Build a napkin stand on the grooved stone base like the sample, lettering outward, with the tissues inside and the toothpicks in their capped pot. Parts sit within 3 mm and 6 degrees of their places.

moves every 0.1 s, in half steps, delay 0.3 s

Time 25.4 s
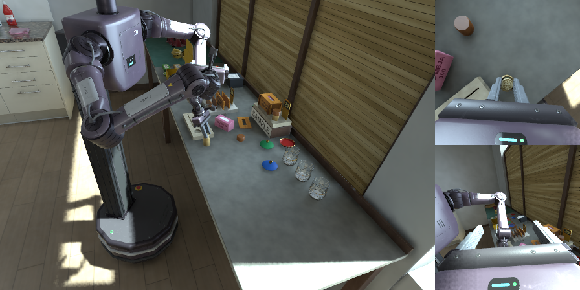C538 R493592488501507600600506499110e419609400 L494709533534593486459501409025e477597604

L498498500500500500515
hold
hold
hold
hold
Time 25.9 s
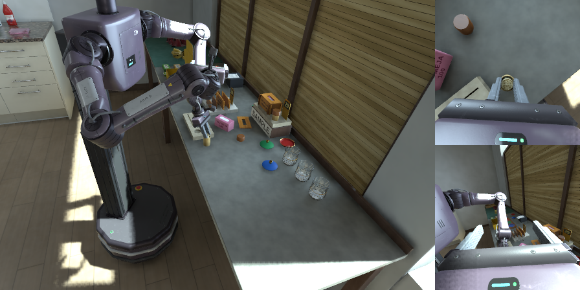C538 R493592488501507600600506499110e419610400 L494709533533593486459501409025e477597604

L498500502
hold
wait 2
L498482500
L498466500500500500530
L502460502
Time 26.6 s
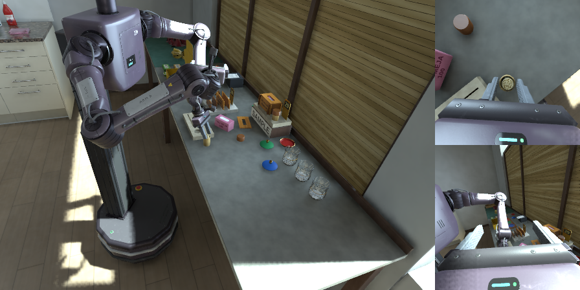C538 R493592488501507600600506499110e419610400 L494709533533593486459501409040e477597604

L509464505500498500500
L525480509500496502500
L542496515500494504500
L563506521500490504500
L580510527501488506500
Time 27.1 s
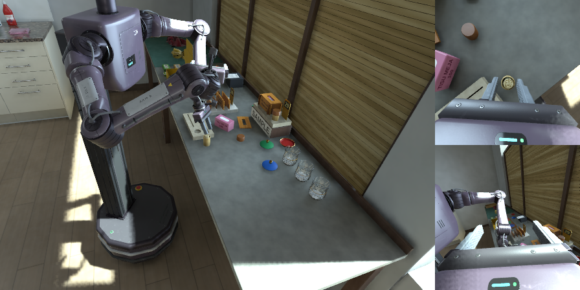C538 R492592488501507600600506499110e419610400 L495701534533593486459501409040e476593607

L586514530501488508500
L588512530501486506500e513500474
L588512532503486506500
L588510530503488506500
L582512529501488506500
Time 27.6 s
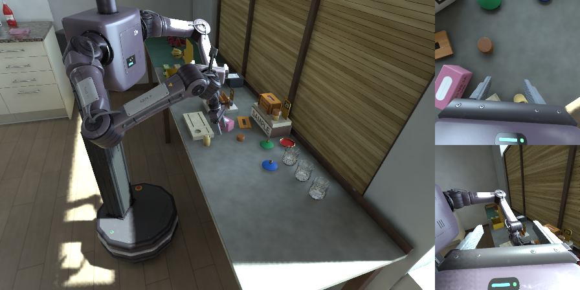C538 R493592488501507600600506499110e419609400 L516704540529595490469500405070e477593606

L574512528500488504500
L557514521500490504500
L538520514500494502500
L519526506
L504526504
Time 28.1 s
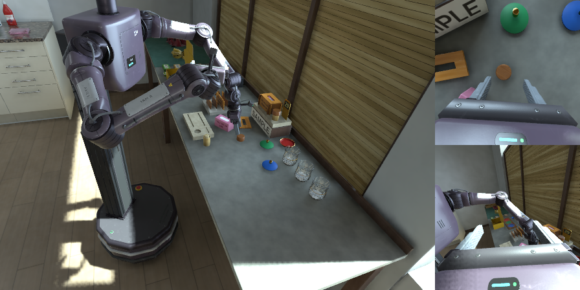C538 R493592488501507600600506499110e419610400 L539708548525597495480500402070e480595597

L498516502
L498504500
hold
hold
hold
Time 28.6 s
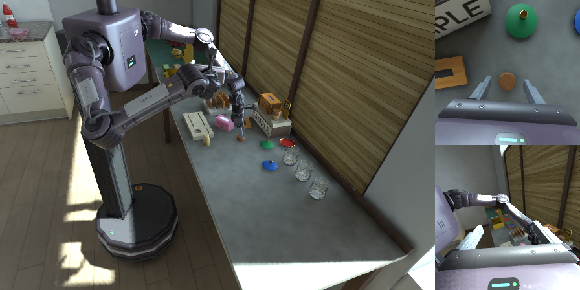C538 R493592488501507600600506499110e419610400 L543713549524597495482500402070e481599592

L494516503
L492532503
L494538501
L498530500500500500500
L496516500
L496504500
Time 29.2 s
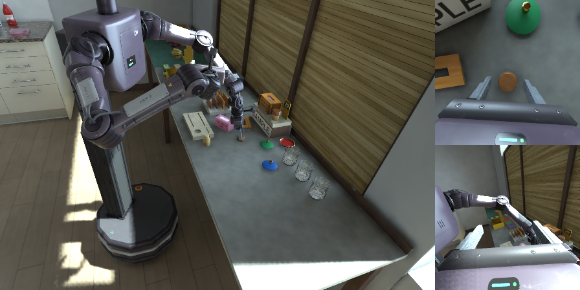C538 R493592488501507600600506499110e419610400 L542718550524597495482500402070e480602590

hold
L498498500500500500460
L498498500500500500460
L498498500500500500460
L498496500500500500460
L498496500500500500460
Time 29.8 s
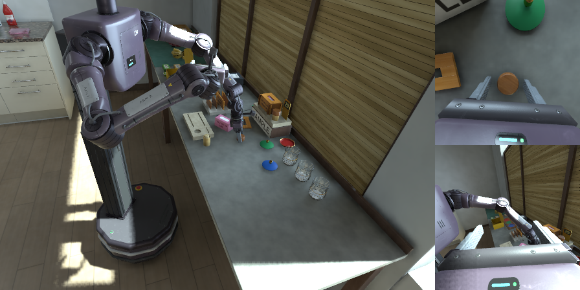C538 R493592488501507600600506499110e419610400 L542722549524597495482500402070e480605588

L498498500500500500490
L498498502500500500490
L496498502500500500490
hold
L498498500
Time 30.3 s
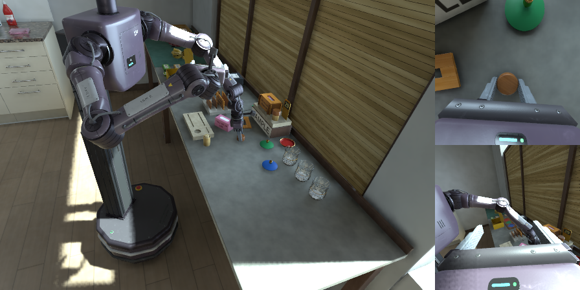C538 R493592488501507600600506499110e419610400 L542722549523597495482500402045e480605588

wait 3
L496482500
L494466501
L482462498500502500500
L463468494500504498500
L442468487498506496500e496470537
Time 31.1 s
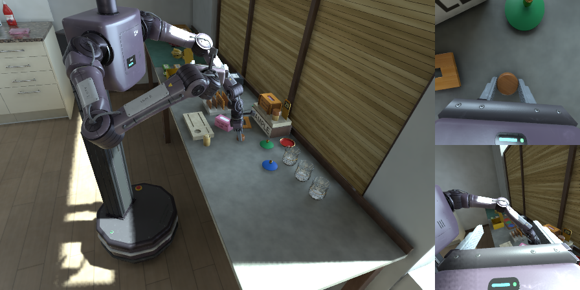C538 R493592488501507600600506499110e419610400 L542721549523597496482500402045e480604589

L425466481497510494500e491472543
L415464478499512494500e487478544
L409464479499512494500e487480540
L409464477497512494500e488482532
L408464475497512494500
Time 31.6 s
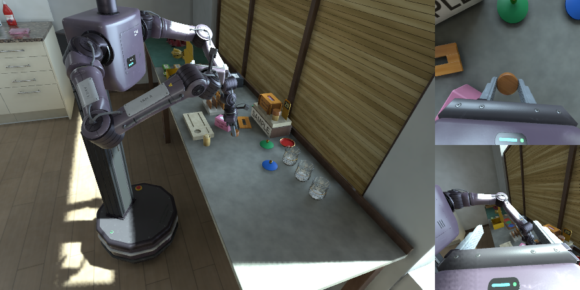C538 R493592488501507600600506499110e419610400 L530711546526596493477499403045e479596599

L408462475497512494500
L411464476499512494500
L421472481499510494500
L434484484498508496500
L450506488498506498500
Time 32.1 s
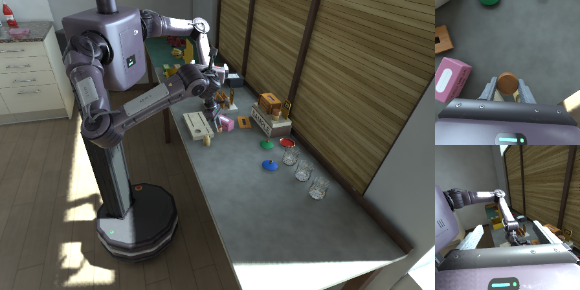C538 R493592488501507600600506499110e419609400 L505701540531594488466499406045e475591610

L467526494500504498500
L483532496e508514483
L494528499
L500516500
hold
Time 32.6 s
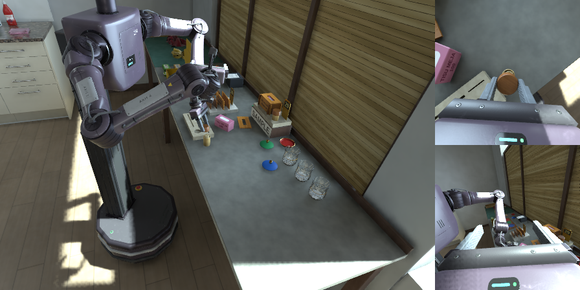C538 R493592488501507600600506499110e419609400 L490700536534593485459500409045e474593611

hold
hold
hold
hold
hold
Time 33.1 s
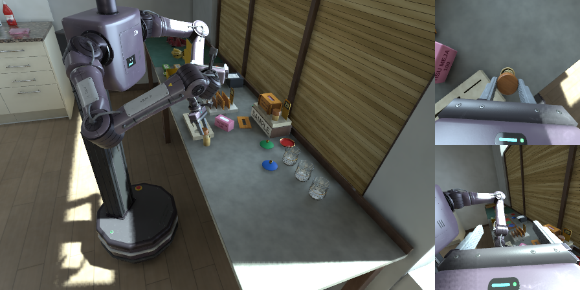C538 R493592488501507600600506499110e419610400 L489704535534593485459500409045e475595609

L504502498
L509506495
L511506495
L511506495
L505508495
L502510500
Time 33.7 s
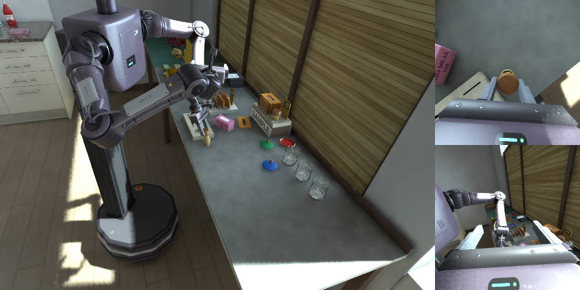C538 R493592488501507600600506499110e419610400 L490705535534593485459500409045e475595608

L498510502500500498500
L498508500
L500504500
L504500500500500502500
L504500500503500506500
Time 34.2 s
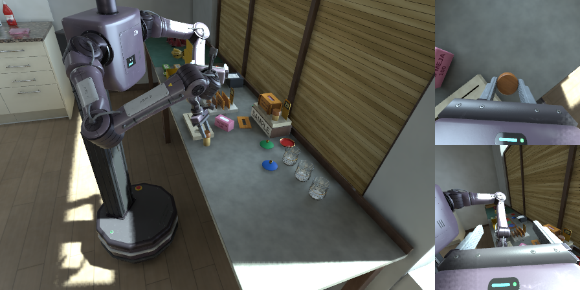C538 R493592488501507600600506499110e419610400 L492708534534593485459500409045e475597607

L502502500505500511500
L498502498506500513500
L498502500506500513500
L498504500505500509500
L498504502503500506500
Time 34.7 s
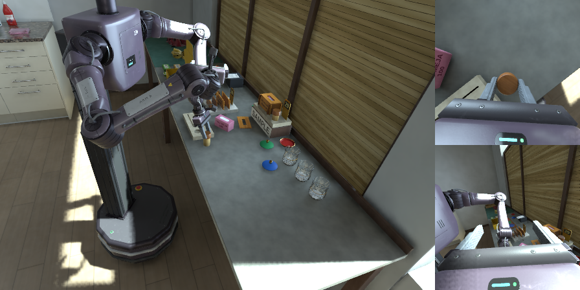C538 R493592488501507600600506499110e419610400 L493709533530595487459500409045e476597605

L496502502500500504500
hold
hold
L498506500
L498514500
